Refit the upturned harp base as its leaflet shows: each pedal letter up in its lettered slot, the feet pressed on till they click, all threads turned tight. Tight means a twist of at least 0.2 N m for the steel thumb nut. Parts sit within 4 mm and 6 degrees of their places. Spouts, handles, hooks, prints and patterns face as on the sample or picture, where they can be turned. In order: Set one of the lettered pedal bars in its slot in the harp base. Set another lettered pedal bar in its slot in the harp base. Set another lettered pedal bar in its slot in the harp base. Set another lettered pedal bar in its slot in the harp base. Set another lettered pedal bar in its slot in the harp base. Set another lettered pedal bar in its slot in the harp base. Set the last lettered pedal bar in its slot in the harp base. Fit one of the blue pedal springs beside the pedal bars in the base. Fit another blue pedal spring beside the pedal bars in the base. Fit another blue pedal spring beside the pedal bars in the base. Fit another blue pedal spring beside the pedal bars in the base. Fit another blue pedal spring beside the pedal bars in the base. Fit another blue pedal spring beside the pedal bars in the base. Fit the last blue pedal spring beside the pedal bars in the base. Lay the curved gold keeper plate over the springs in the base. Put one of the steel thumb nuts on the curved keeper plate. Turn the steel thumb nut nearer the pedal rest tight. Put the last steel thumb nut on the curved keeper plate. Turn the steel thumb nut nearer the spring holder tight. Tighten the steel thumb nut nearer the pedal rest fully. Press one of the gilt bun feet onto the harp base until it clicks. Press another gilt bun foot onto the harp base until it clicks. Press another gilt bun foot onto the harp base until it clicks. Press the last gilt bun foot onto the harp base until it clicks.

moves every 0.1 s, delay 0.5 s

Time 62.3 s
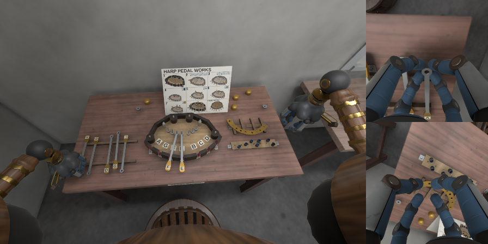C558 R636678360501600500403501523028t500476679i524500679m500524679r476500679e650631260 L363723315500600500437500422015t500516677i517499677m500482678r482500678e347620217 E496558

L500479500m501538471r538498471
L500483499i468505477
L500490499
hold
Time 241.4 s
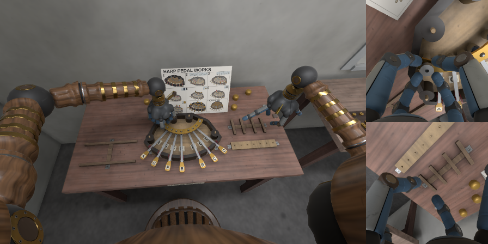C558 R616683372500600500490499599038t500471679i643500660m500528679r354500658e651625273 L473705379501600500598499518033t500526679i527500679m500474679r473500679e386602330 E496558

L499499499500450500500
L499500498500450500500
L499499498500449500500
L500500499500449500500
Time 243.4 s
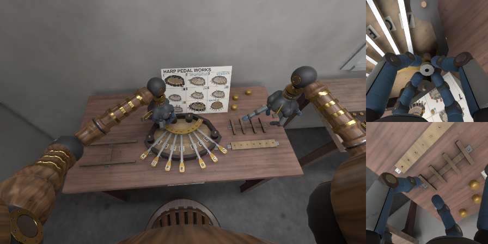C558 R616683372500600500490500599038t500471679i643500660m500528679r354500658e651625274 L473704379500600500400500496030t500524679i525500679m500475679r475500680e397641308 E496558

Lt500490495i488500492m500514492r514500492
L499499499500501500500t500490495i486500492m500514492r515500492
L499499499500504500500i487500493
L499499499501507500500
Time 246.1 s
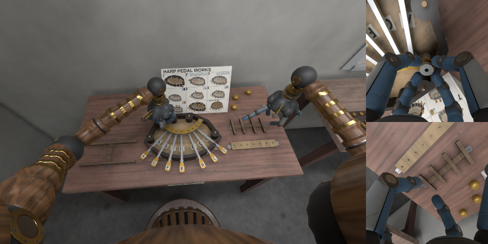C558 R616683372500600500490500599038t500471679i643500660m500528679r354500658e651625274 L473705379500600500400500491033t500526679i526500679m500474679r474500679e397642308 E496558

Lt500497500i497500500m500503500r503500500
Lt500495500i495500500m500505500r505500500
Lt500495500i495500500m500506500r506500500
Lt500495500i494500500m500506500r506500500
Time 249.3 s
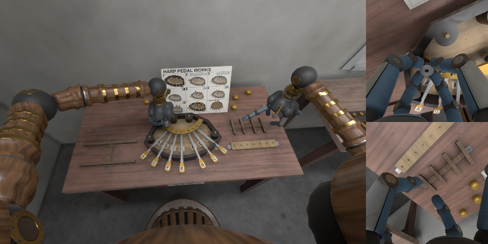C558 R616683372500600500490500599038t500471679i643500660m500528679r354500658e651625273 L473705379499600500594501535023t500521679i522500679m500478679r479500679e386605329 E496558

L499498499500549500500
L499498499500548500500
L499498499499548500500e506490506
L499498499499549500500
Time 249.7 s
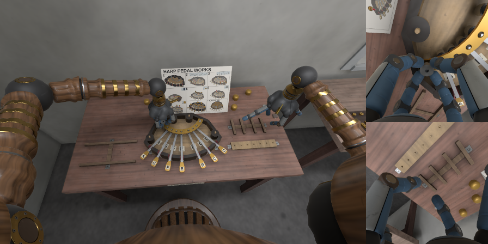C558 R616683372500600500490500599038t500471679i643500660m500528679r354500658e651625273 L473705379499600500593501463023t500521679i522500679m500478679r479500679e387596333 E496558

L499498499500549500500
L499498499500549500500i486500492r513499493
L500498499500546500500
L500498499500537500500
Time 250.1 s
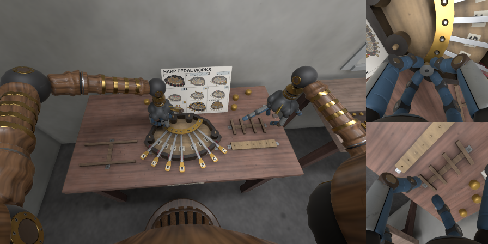C558 R616683372500600500490500599038t500471679i643500660m500528679r354500658e651625273 L473705379499600500544501410023t500521679i522500679m501478679r479500679e388590336 E496558

L499498499500527500500
L499498499500514500500
hold
hold
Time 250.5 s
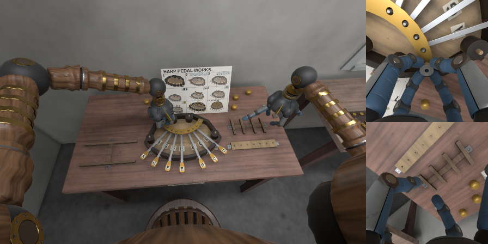C558 R616683372500600500490500599038t500471679i643500660m500528679r354500658e651625273 L473705379500600500471500404023t500521679i522500679m501478679r479500679e390584339 E496558

Lt500494497i491501496m501510495r509499496
Lt500499499i498500499m500502499r502500499
Lt500501500i501500500m500499500r499500500
Lt500501500i501500500m500499500r499500500
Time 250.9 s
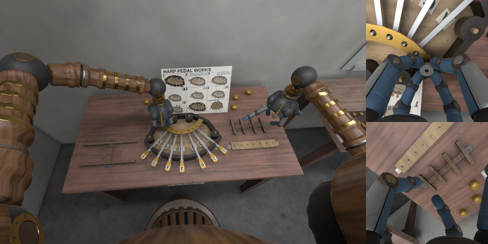C558 R616683372500600500490500599038t500471679i643500660m500528679r354500658e651625273 L473705379500600500441500419023t500521679i522500679m500478679r479500679e392581340 E496558

Lt500501500i502500500m500498500r498500500
Lt500502499i502500499m500498499r498500499
Lt500503499i502500499m500497499r497500499
Lt500502500m500498500r498500500
L499499499500497500500m500498500
L499499499500486500500
L499499498500474500500r499499500e498511497
L499500498500463500500
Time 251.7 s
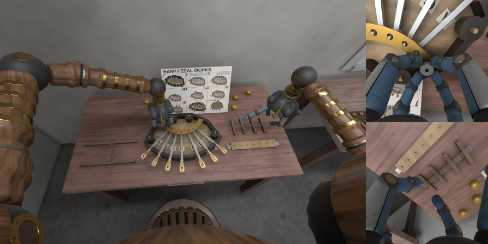C558 R616683372500600500490499599038t500471679i643500660m500528679r354500658e651625273 L473705379500600500442500419029t500524679i525500679m500476679r476501679e392581340 E496558

L499500499500456499500i500500501
L499499499500454500500
L499499498500453500500
L500499499501452500500e497516494
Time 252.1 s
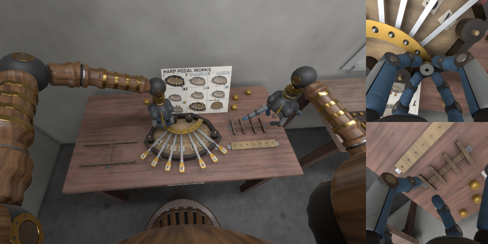C558 R616683372500600500490500599038t500471679i643500660m500528679r354500658e651625273 L473705379499600500450500414033t500526679i526500678m500474679r474501679e392581340 E496558

L499500499501452500500
L499500499500451500500
L499499499500451500500
L499499499501451500500
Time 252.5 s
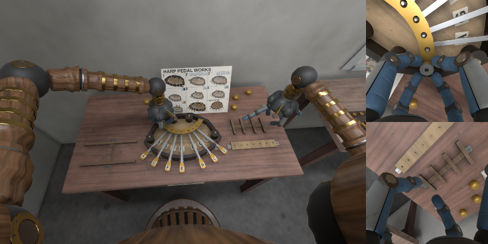C558 R616683372500600501490499599038t500471679i643500660m500528679r354500658e651625273 L473705379500600500510500400033t500526679i527500679m500473679r473500679e390586338 E496558

L499499499501451500500e498519492
L499500499501451500500
L499500498500451500500
L500499499500451500500
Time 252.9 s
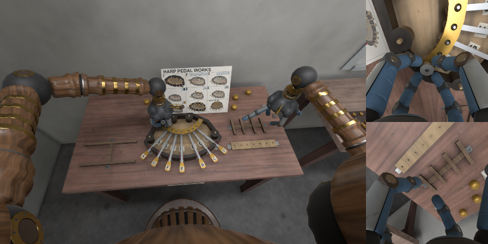C558 R616683372500600500490499599038t500471679i643500660m500528679r354500658e651625273 L473705379500600500574500433033t500526679i526500679m500473679r473500679e388593335 E496558

L499499499501450500500e501521491
L499499499501450500500
L500500498500451500500
L500500498500451500500
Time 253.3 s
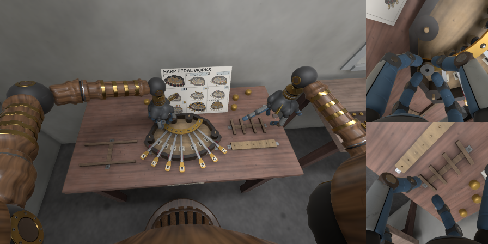C558 R616683372500600500490500599038t500471679i643500660m500528679r354500658e651625273 L473705379500600500600500501033t500526679i526500679m500473679r473500679e386600332 E496558

L499500499501451500500e504523489
L499499499501450500500
L499499499500449500500
L499499499500449500500
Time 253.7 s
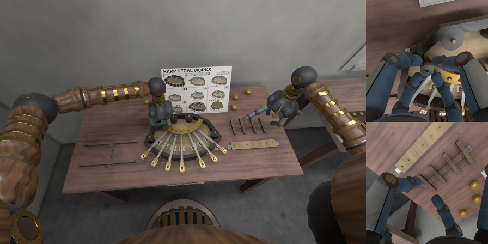C558 R616683372500600500490500599038t500471679i643500660m500528679r354500658e651625273 L473705379500600500572500570033t500526679i526500679m500473679r473500679e386608327 E496558

L499500499500448501500
L500500499500448501500e512526487
L500500499500449500500
L499500498500448500500
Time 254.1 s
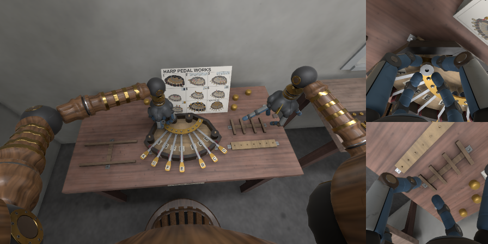C558 R616683372500600500490500599038t500471679i643500660m500528679r354500658e651625274 L473705379500600500504500600033t500526679i526500679m500473679r473500679e386618322 E496558

L499499498501449501500
L499500499501458501500
L499500499500471500500
L499499499500485500500
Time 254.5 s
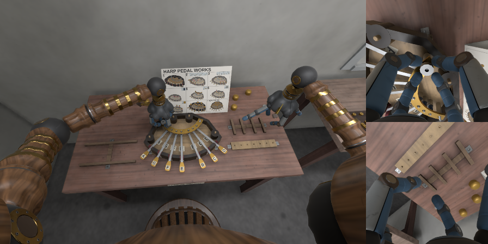C558 R616683372500600500490500599038t500471679i643500660m500528679r354500658e651625274 L473704379500600500432500573033t500526679i526500679m500473679r473500679e390628316 E496558

hold
hold
Lt500497500i496500500m500503500r503500500
Lt500495500i494500500m500505500r505500500
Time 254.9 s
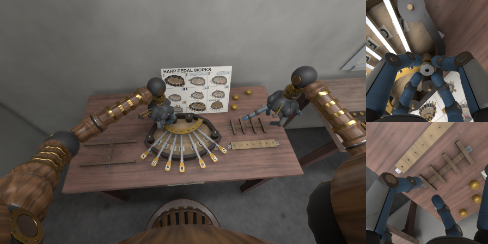C558 R616683372500600501490499599038t500471679i643500660m500528679r354500658e651625274 L473705379500600500400500509033t500526679i526500679m500473679r473500679e395638310 E496558

Lt500495500i494500499m500505500
Lt500495500i494500499m500505500r505500500
Lt500500499i499500499m500501500r502500500
Lt500496498i493500497m500506497r506500497
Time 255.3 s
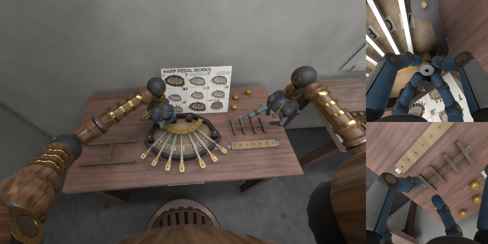C558 R616683372500600500490500599038t500471679i643500660m500528679r354500658e651625274 L473704379500600500400500495033t500526679i526500679m500473679r473500679e396640309 E496558

Lt500493496i488500494m500511494r511500494
Lt500491495i486500493m500512493r512500493
L499499499500503500500t500493496i489500494m500510495r509500495
L499499499500512500500t500494497
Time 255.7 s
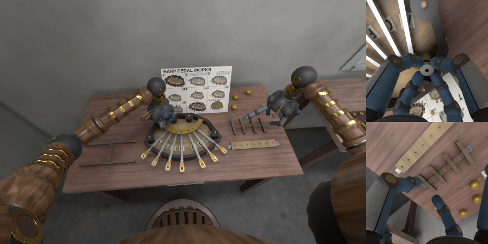C558 R616683372500600501490499599038t500471679i643500660m500528679r354500658e651625274 L473704379500600500400500496025t500522680i522500680m500477680r477500679e396640309 E496558

L499499499500524500500m500509496
L499499499500539500500i490501495
L499499499500549499500t500493497i489501495m502510495r511499495
L500499499500552499500t500492496i488501494m502512494r512499494
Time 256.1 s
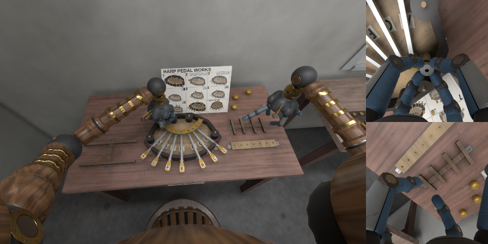C558 R616683372500600500490500599038t500471679i643500660m500528679r354500658e651625274 L473705379500600500400500496023t500521678i521500679m500479678r479500678e396640309 E496558

L500499499500551500500t500491495i486501493m502513493r513499493
L500499499500551500500
L499499499500551499500e495478513
L499498499499551499500r512498494
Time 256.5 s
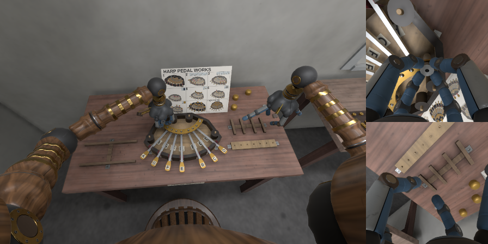C558 R616683372500600501490499599038t500471679i643500660m500528679r354500658e651625274 L473705379499600500409499541023t500521678i520499679m499479678r478501678e393635312 E496558

L499498499500551500500
L499498499500551500500
L499498499500551500500e499480512
L499499499500550499500
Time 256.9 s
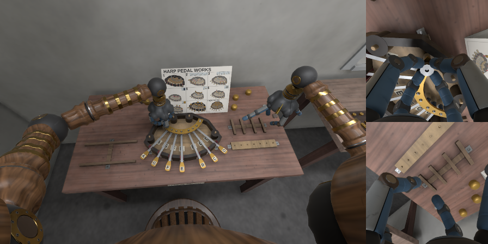C558 R616683372500600500490500599038t500471679i643500660m500528679r354500658e651625274 L473705379499600500464499593022t500521678i520500679m500479678r479501678e388624319 E496558

L499498498499549499500
L499498498500549500500
L499499499500549500500
L499498499500549500500i486502493e504484509
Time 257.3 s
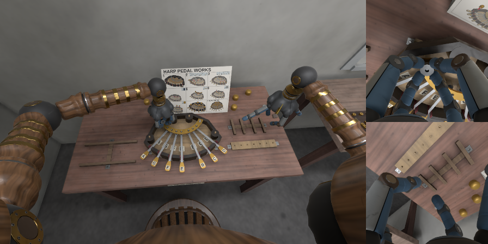C558 R616684372500600500490500599038t500471679i643500660m500528679r354500658e651625273 L473705379499600500540500592022t500521678i520500679m500479678r479500678e386613325 E496558

L499498499500549500500
L499498498499548500500
L499498499499548500500
L499498499500549500500
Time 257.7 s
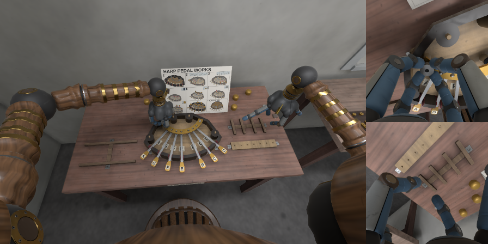C558 R616683372500600500490500599038t500471679i643500660m500528679r354500658e651625273 L473705379499600501592500539022t500521678i520500679m500479678r479500678e386604329 E496558

L499498499500549499500e504488506
L499498499499549500500
L499498499500549500500
L499498499500548500500
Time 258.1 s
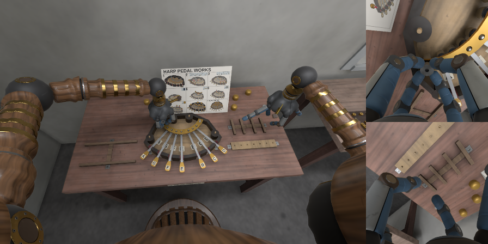C558 R616683372500600500490500599038t500471679i643500660m500528679r354500658e651625273 L473705379499600500594501467022t500521678i520500679m500479678r479500678e387597333 E496558

L499498499500548500500e505491505
L499498499500549500500
L499498499500549500500
L499498499500549500500
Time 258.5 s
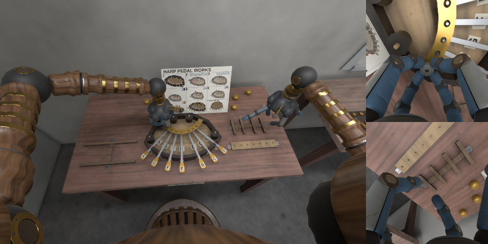C558 R616683372500600500490500599038t500471679i643500660m500528679r354500658e651625273 L473705379499600500547500412022t500521678i520500679m500479678r479500678e389590336 E496558

L499498499500547500500e509486507
L499498499500538500500
L499498499500528500500
L499498499500515500500
